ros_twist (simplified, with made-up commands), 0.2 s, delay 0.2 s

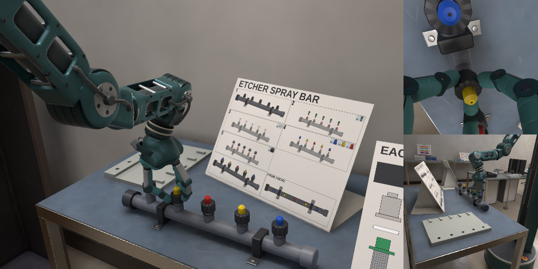R 454 251 87, 24 -7 -97, 94 -23 25, 25, tips 0 -23 151, 15 9 152, -19 11 153. Base. Camera 120 -509 556, 44 82 -37, 87 -49 -6

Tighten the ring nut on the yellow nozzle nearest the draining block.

twist: {linear: {x: 0.002, y: 0.001, z: 0.000}, angular: {x: 0.01, y: -0.01, z: -2.24}}
gripper: {position: 0.010}
thumb: {thumb_x: 0.000, thumb_y: 0.000, thumb_z: 0.000}
index: {index_x: -0.005, index_y: -0.001, index_z: -0.005}
middle: {middle_x: 0.002, middle_y: -0.005, middle_z: 0.001}
cmd_vel: {linear: {x: 0.000, y: 0.000}, angular: {z: 0.00}}
